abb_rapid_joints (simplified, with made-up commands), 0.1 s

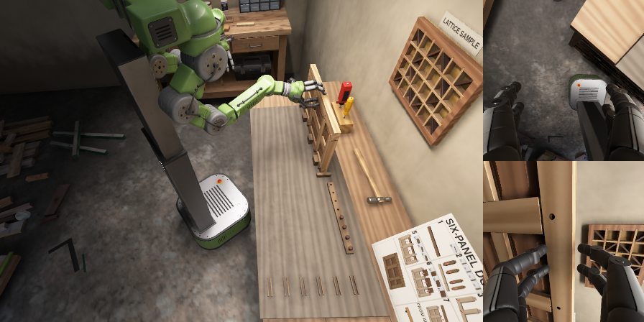R joints -6 -51 77 70 106 54 -130, 559 -304 282, 78 -55 -29, 24 -17 96, 46, tips 18 -32 146, 18 30 146, -18 30 146, -18 -31 146. L joints 19 -32 88 58 61 -149 132, 426 315 230, 0 0 -100, 0 -100 0, 126, tips 18 74 147, 18 -74 147, -18 -74 147, -18 74 147. Torso joints 816. Base. Camera -219 -873 989, 31 54 -78, 81 -58 -8
T_ROB_R: MoveAbsJ [-6.2,-51.0,76.8,70.1,105.8,54.4,-130.1], v10, fine, tool0;
T_ROB_R: g_MoveTo 45.8;
T_ROB_R: Set_thumb [18.2,-31.9,146.0];
T_ROB_R: Set_index [18.4,29.9,146.2];
T_ROB_R: Set_middle [-18.4,30.1,146.3];
T_ROB_R: Set_ring [-18.4,-31.5,146.1];
T_ROB_L: MoveAbsJ [18.7,-32.4,87.9,57.6,60.9,-149.0,132.2], v10, fine, tool0;
T_ROB_L: g_MoveTo 126.1;
T_ROB_L: Set_thumb [18.4,74.0,146.6];
T_ROB_L: Set_index [18.4,-74.1,146.5];
T_ROB_L: Set_middle [-18.4,-74.1,146.5];
T_ROB_L: Set_ring [-18.4,74.1,146.5];
Set_torso [816.5];
Set_base [0.0,0.0,0.0];

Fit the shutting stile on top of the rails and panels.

T_ROB_R: MoveAbsJ [-6.4,-50.5,75.7,69.8,105.0,54.0,-128.6], v50, fine, tool0;
T_ROB_R: g_MoveTo 44.9;
T_ROB_R: Set_thumb [18.2,-31.7,145.5];
T_ROB_R: Set_index [18.4,30.0,146.2];
T_ROB_R: Set_middle [-18.4,30.2,146.3];
T_ROB_R: Set_ring [-18.4,-29.9,145.9];
T_ROB_L: MoveAbsJ [18.7,-32.5,88.0,57.6,60.9,-149.0,132.2], v10, fine, tool0;
Set_base [0.0,-0.2,0.0];
